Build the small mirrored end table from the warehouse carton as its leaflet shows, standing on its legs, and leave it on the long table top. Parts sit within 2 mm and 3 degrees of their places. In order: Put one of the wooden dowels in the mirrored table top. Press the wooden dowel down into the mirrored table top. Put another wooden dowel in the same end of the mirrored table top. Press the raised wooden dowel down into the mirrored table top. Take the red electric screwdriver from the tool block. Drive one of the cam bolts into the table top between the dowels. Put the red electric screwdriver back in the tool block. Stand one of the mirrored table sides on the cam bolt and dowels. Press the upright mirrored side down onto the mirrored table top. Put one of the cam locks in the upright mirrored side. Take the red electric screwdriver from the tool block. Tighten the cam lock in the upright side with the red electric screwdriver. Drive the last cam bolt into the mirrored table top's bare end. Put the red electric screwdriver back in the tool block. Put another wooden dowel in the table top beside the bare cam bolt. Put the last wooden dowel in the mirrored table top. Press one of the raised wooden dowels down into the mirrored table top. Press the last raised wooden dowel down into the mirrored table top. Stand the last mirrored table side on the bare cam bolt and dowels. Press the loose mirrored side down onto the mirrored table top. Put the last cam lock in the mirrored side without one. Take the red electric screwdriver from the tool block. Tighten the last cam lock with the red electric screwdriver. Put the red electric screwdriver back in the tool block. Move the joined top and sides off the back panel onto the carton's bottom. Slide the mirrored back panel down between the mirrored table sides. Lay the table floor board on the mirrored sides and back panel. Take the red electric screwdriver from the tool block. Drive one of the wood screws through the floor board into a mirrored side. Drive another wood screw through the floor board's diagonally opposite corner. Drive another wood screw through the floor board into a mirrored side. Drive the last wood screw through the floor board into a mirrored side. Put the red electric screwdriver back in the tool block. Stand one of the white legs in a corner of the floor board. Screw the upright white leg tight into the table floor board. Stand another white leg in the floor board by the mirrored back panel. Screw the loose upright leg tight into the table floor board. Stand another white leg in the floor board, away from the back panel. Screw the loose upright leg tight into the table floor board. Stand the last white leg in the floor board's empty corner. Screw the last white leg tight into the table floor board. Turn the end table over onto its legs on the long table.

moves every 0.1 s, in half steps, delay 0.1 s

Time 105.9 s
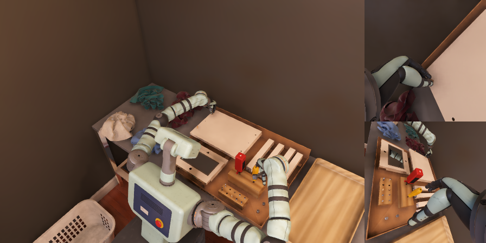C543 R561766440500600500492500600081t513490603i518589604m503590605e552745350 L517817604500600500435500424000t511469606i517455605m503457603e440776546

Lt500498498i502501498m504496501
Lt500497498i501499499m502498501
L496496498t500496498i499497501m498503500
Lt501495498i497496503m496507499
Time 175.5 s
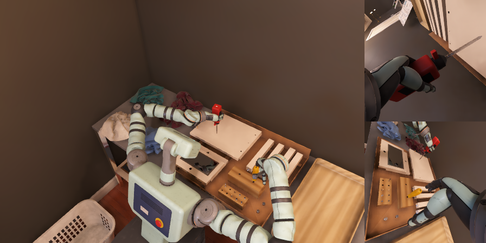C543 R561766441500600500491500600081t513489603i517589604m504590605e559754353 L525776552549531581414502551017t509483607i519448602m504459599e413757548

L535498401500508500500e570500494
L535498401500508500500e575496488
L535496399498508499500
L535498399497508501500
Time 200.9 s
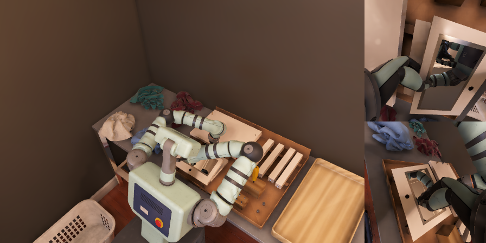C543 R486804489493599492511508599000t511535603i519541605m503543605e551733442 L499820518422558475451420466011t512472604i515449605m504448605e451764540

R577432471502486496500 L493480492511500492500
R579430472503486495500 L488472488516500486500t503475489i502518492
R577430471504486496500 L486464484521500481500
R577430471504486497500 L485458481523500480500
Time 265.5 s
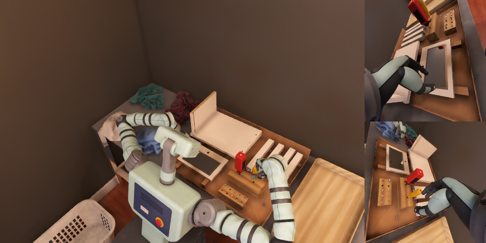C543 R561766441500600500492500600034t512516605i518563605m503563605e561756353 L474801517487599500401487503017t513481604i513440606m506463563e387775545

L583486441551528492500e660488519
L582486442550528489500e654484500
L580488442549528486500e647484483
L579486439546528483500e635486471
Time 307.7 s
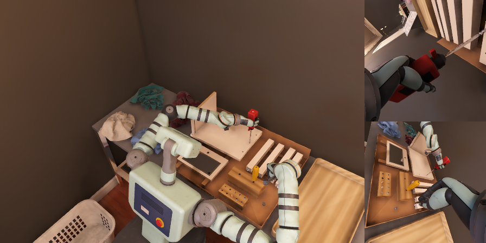C543 R570766434500600500491500600000t510534604i517541605m504542605e560760351 L573780543563530572425501566017t509483607i518449600m504459598e456751534

L497502501
hold
L496502500
hold
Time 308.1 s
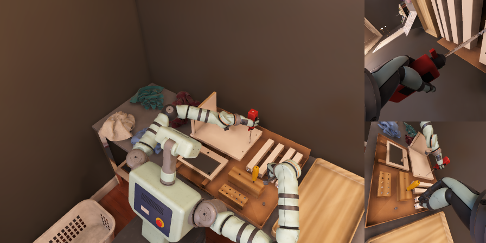C543 R570766434500600500491500600000t510534604i517541605m504542605e560760351 L573780543563530572425501566017t509483607i518449600m504459598e456751534

L496502498
hold
L498502499
hold
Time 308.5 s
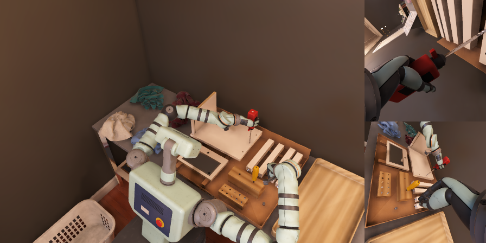C543 R570766434500600500491500600000t510534604i517541605m504542605e560760351 L573780543563530572425501566017t509483607i518449600m504459598e456751534

hold
hold
hold
hold
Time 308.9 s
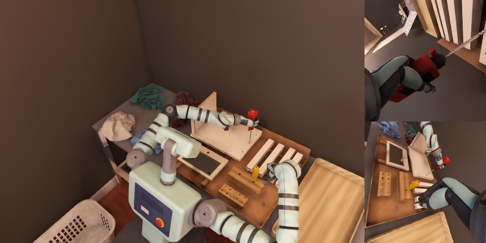C543 R570766434500600500491500600000t510534604i517541605m504542605e560760351 L573780543563530572425501566017t509483607i518449600m504459598e456751534

hold
hold
hold
hold
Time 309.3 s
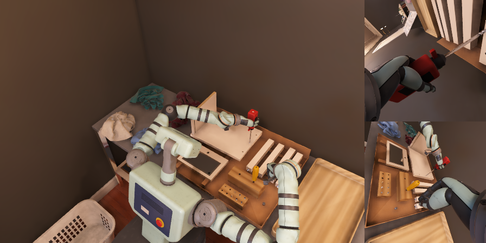C543 R570766434500600500491500600000t510534604i517541605m504542605e560760351 L573780543563530572425501566017t509483607i518449600m504459598e456751534

hold
L497504501
L497510501
L498516499
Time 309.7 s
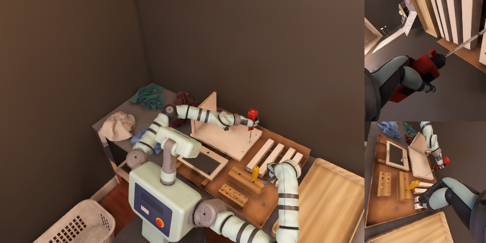C543 R570766434500600500491500600000t510534604i517541605m504542605e560760351 L573780543563530572425501566017t509483607i518449600m504459598e456751534

L498520499
L499520502
L501522503
L501524503
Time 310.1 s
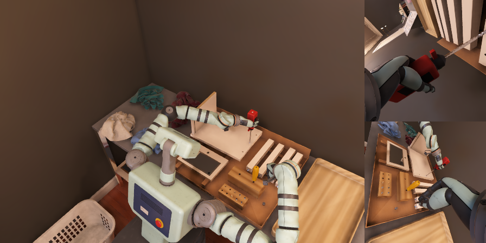C543 R570766434500600500491500600000t510534604i517541605m504542605e560759351 L572781543563530572424501565017t508483607i518449600m504459598e457752535

L501524503
L501524503503502499500
hold
hold
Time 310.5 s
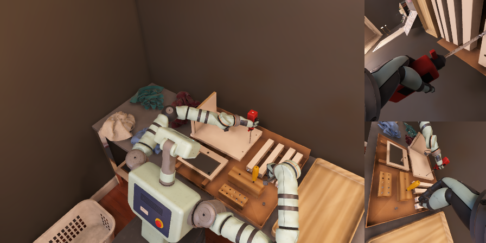C543 R570766434500600500491500600000t510534604i517541605m504542605e560759351 L572781543563531572424502565017t507483607i518449600m503459598e457753535

L501522503
hold
hold
L499522502
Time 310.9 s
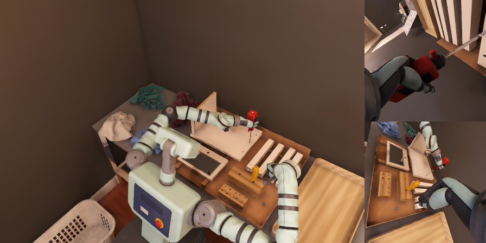C543 R570766434500600500491500600000t510534604i517541605m504542605e560759351 L572782543562531572424502565017t507483607i518449600m503459598e457753535

hold
hold
L502522501
hold
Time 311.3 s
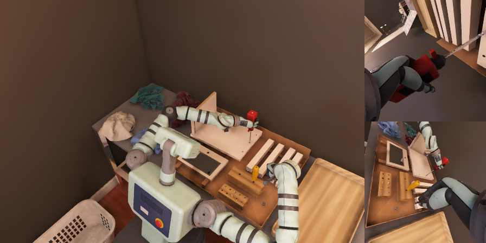C543 R570766434500600500491500600000t510534604i517541605m504542605e560759351 L572782543562531572424502565017t508483607i518449600m503459598e457754535

hold
L502522501
hold
hold
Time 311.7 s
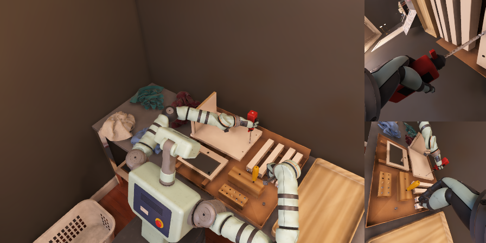C543 R570766434500600500491500600000t510534604i517541605m504542605e560759351 L572782543562531573423502564017t507484607i518449600m503459598e457754535

L501524503
hold
hold
hold
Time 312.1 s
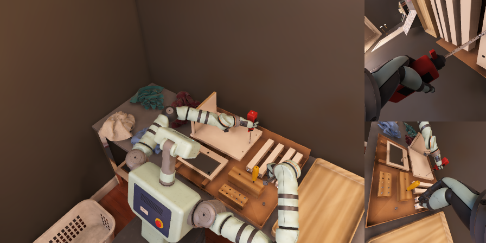C543 R570766434500600500491500600000t510534604i517541605m504542605e560759351 L572782543562531572424502564017t507483607i518449600m503459598e457754535

L502526501
hold
L501524503
hold
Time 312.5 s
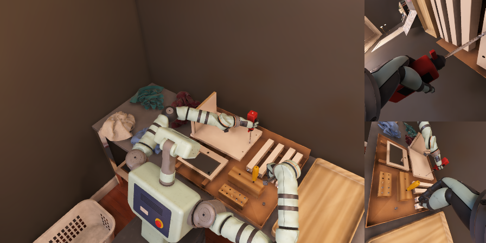C543 R570766434500600500491500600000t510534604i517541605m504542605e560759351 L572782543562531572424502565017t507483607i518449600m503459598e457754535

L501526503
hold
hold
L503524504
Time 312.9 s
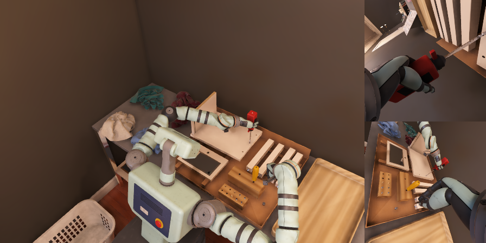C543 R570766434500600500491500600000t510534604i517541605m504542605e560759351 L572782543562531572424502565017t507483607i518449600m503459598e457754535

hold
hold
L501526503
hold
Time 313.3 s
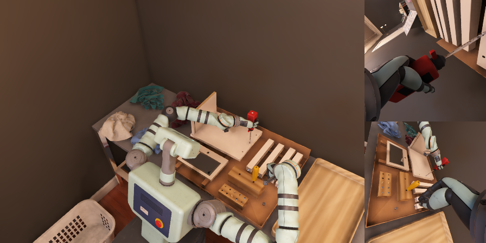C543 R570766434500600500491500600000t510534604i517541605m504542605e560759351 L572782543562531572424502565017t507483607i518449600m503459598e457754535

hold
hold
hold
hold
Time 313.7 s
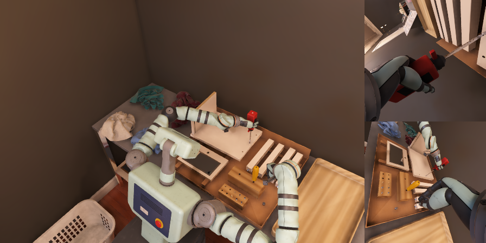C543 R570766434500600500491500600000t510534604i517541605m504542605e560759351 L572782543562531572424502565017t507483607i518449600m503459598e457754535

hold
hold
hold
hold
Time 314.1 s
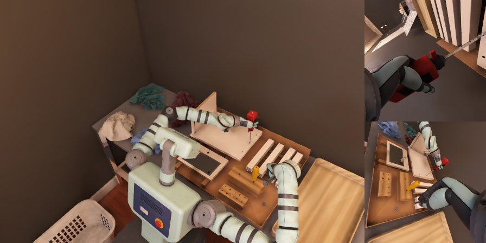C543 R570766434500600500491500600000t510534604i517541605m504542605e560759351 L572782543562531572424502565017t507483607i518449600m503459598e457754535

hold
L501516503
L501506503
L502490501
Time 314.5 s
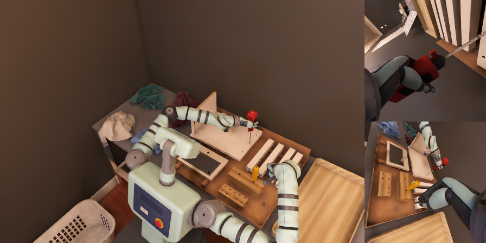C543 R570766434500600500491500600000t510534604i517541605m504542605e560759351 L572782543562531572424502565017t508483607i518449600m503459598e457754535

L500474500
R495496497 L497460496
L494456495
L493474496
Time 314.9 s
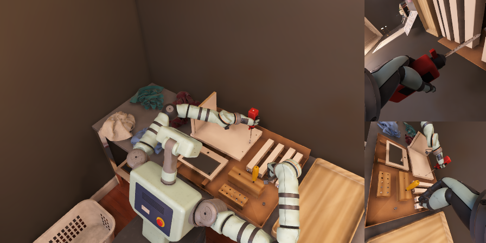C543 R570766435500600500491500600000t510534604i517541605m504542605e560760351 L573777543563530572425501566017t509484607i519449600m504459598e456750534

hold
L497500501
hold
hold
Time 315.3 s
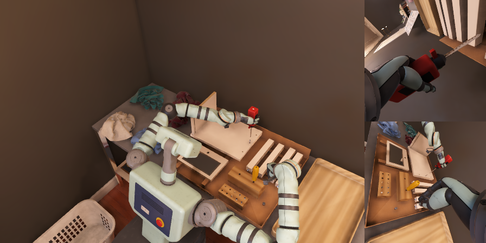C543 R570766434500600500491500600000t510534604i517541605m504542605e560760351 L573775543563529572425501566017t509484607i519449600m504459598e456748533

hold
hold
hold
L496502498
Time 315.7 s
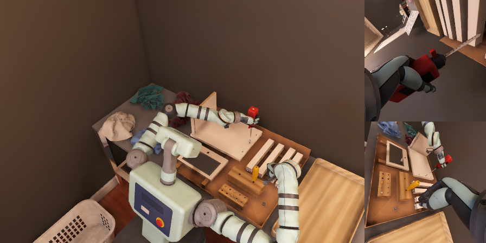C543 R570766434500600500491500600000t510534604i517541605m504542605e560760351 L573775543563529572425501566017t509484607i519449600m504459598e456748533

L496502498
hold
Rt499503499 L496498500
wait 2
L490498484
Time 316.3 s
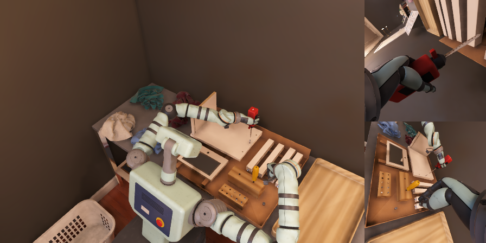C543 R570766434500600500491500600000t510534604i517541605m504542605e560760351 L573776543563529572425501566017t509484607i519449600m504459598e456748534

L482498464
L471498441
L464498420
L459498406e499492497
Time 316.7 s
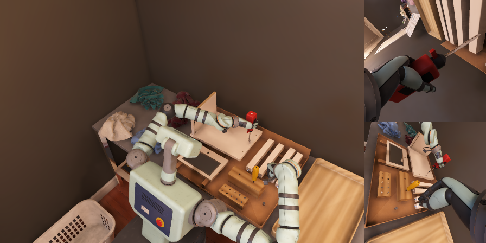C543 R570766434500600500491500600000t510534604i517541605m504542605e560760351 L569776533563529572425501566017t510484607i519449600m504459598e454748535

L458500401e506490492
L457498398e511486487
L456500400e517486484
L456500400e523486476
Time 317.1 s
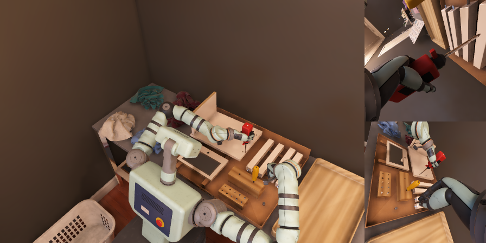C543 R570766434500600500491500600000t510534604i517541605m504542605e560760351 L560776512564529572425501566017t510484607i519449600m504459598e454746534

L458500401
L464506415
Rt500503499 L471514432
L481522457497500501500
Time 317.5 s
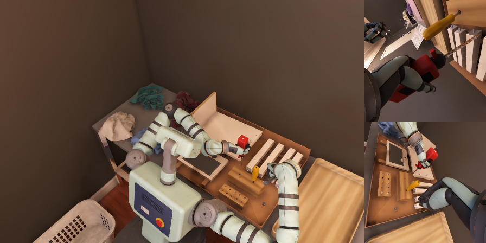C543 R570766434500600500491500600000t510534604i517541605m504542605e560760351 L552778492564529572425501566017t510484607i519449600m504459598e459743529

L488528479
L493524492e511510496
L496516498e508510497
Le505508498
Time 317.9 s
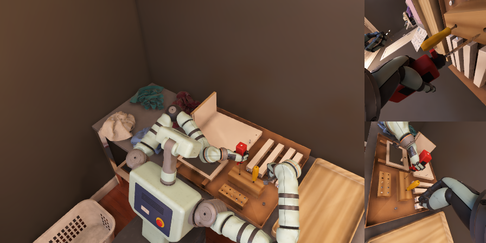C543 R570766435500600500491500600000t510534604i517541605m504542605e560760351 L551784488564530571425502566017t510484607i519449600m504459598e463746527

hold
hold
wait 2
L496496500
hold
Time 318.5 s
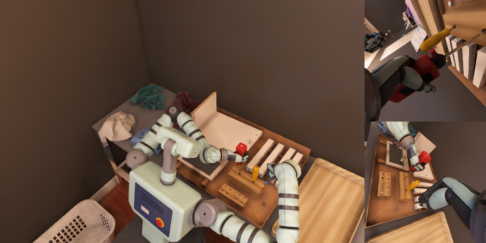C543 R570766434500600500491500600000t510534604i517541605m504542605e560760351 L551785488563530571425502566017t510484607i519449600m504459598e463747527

L496498500
L496504500
L496508500
L496512498
L496514498
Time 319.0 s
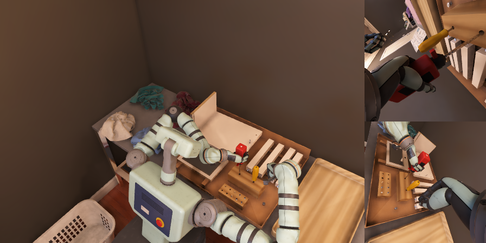C543 R570766434500600500491500600000t510534604i517541605m504542605e560760351 L550786488564530571425502566017t510484607i519449600m504459598e463748528

L496512500
L496508500
hold
hold
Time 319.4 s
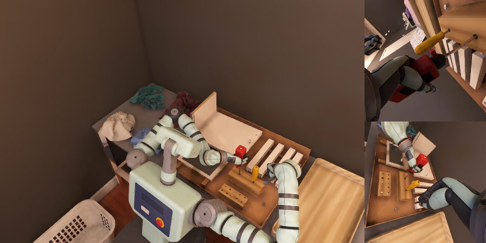C543 R570766434500600500491500600000t510534604i517541605m504542605e560760351 L550790488564530571425502566017t510484607i519449600m504459598e464751528

hold
hold
hold
hold
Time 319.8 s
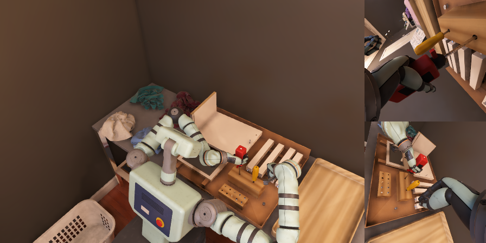C543 R570766434500600500491500600000t510534604i517541605m504542605e560760351 L550790488564530571425502566017t510484607i519449600m504459598e464751528

hold
L498492499
hold
hold
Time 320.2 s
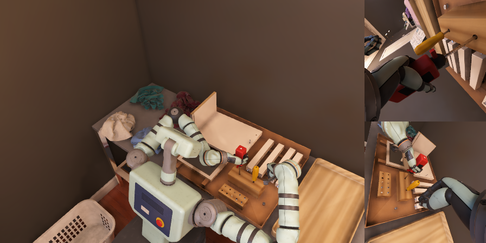C543 R570766434500600500491500600000t510534604i517541605m504542605e560760351 L550790488564530571425502566017t510484607i519449600m504459598e464751528

L496496500
hold
hold
L496508498
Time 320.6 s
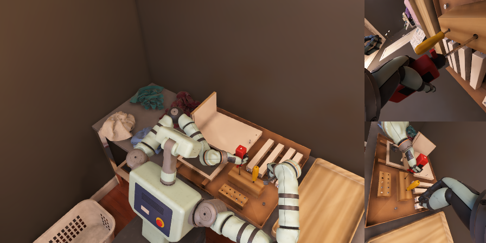C543 R570766434500600500491500600000t510534604i517541605m504542605e560760351 L550789488564530571425502566017t510484607i519449600m504459598e464750528

L496522498
L496536500
L496542500e512528499
L496538498
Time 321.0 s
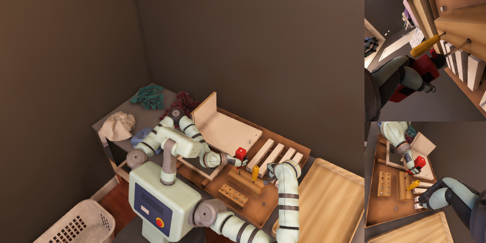C543 R570766434500600500491500600000t510534604i517541605m504542605e560760351 L550795488564530571425502566017t510484607i519449600m504459598e465755529

L496528498
L496518500
L496508500
hold
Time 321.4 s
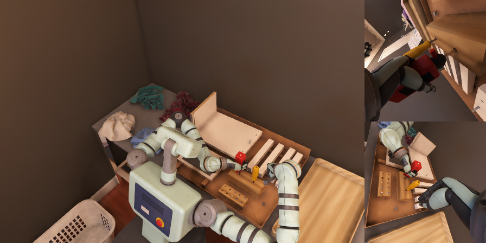C543 R570766434500600500491500600000t510534604i517541605m504542605e560760351 L550802488563530571425502566017t510484607i519449600m504459598e467760529

hold
hold
hold
hold
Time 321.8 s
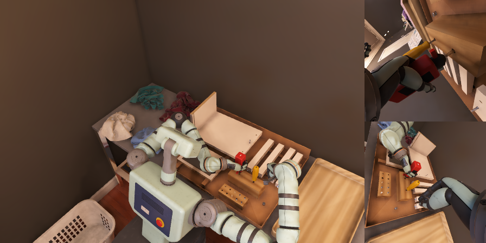C543 R570766434500600500491500600000t510534604i517541605m504542605e560760351 L550803488564530571425502566017t510483607i519449600m504459598e467760529

L496498500t501484498i499516493m501509494
Lt500495500i500505499m500503499
Lt500501500i499500500m500499500
L496496498t499502500i499500500
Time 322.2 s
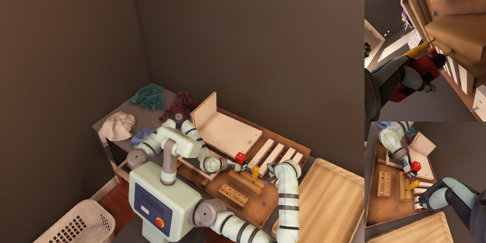C543 R570766434500600500491500600000t510534604i517541605m504542605e560760351 L550803488564530571425502566018t511483607i520447601m503458598e467760529

Lt500501500i499501500m500500499
Lt500501499i500501499m500500499
Lt501503499i500494502m500493502
L496496498500498500500t502506497i499483503m500481504
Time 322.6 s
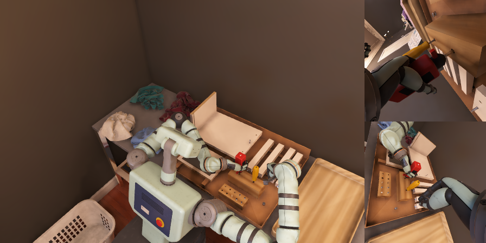C543 R570766434500600500491500600000t510534604i517541605m504542605e560760351 L550803488563530571425502566025t510488607i519444602m503455599e467760529

L496496500t502510496i499472502m500473505
Lt502511498i499474501m500473504
Rm500499499 Lt501511500m500480502
Lt500507501m500490501
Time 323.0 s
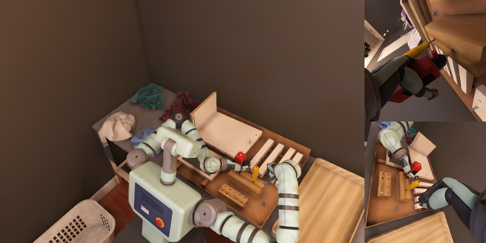C543 R570766434500600500491500600000t510534604i517541605m504542605e560760351 L550803488563530572424501565060t512496604i518418605m503430605e467760529

L498496499t500503500i500501500
Li500502501
Lt500499500i500503501
Li500503500
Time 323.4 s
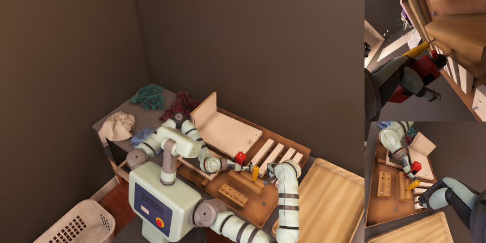C543 R570766434500600500491500600000t510535604i517541605m504542605e560760351 L550803488563530572424501565073t513502604i518413605m503420606e467760528

Li500505500
Li500504500
hold
hold
